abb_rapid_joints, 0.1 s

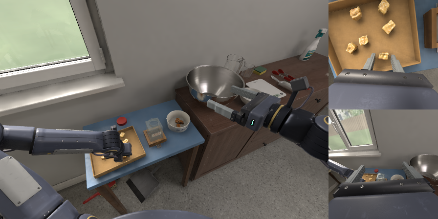R joints -14 -26 -15 126 60 36 91, 388 -167 427, 74 66 -16, 65 -75 -8, 110. L joints 42 43 52 128 87 -53 85, 407 211 29, 27 5 -96, 18 -98 0, 45. Torso joints 450. Base. Camera 53 2 706, 71 1 -71, 2 -100 0
T_ROB_R: MoveAbsJ [-13.7,-26.0,-15.2,125.8,60.4,36.3,90.9], vmax, fine, tool0;
T_ROB_R: g_MoveTo 110.0;
T_ROB_L: MoveAbsJ [42.3,43.2,52.0,128.0,86.7,-52.8,85.2], vmax, fine, tool0;
T_ROB_L: g_MoveTo 45.0;
Set_torso [449.7];
Set_base [0.0,0.0,0.0];

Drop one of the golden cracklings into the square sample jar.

T_ROB_L: MoveAbsJ [41.8,44.4,50.9,127.7,85.2,-52.9,86.3], vmax, fine, tool0;
Set_base [-0.1,-0.1,0.0];
